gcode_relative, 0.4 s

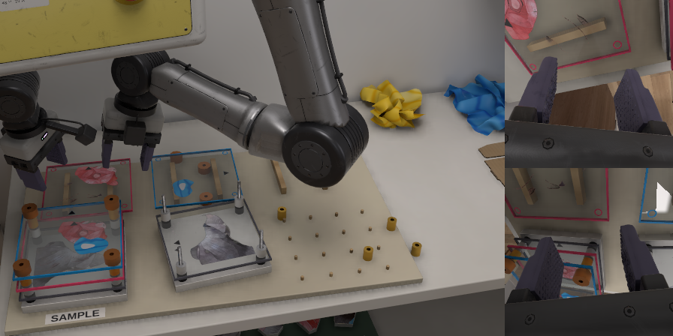R 186 -68 927, 2 25 -97, -10 -96 -26, 56. L 217 67 914, 13 -11 -99, -74 65 -17, 56. Base. Camera -801 46 1628, 76 -26 -60, -33 -94 0

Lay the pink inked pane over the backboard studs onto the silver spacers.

T1 G91 G1 X45.3 Y6.7 Z-45.8 A1.1 B-0.1 C-2.7 S55.8
T2 G91 G1 X16.2 Y-3.2 Z-16.5 A-2.3 B-2.4 C-30.7 S56.0
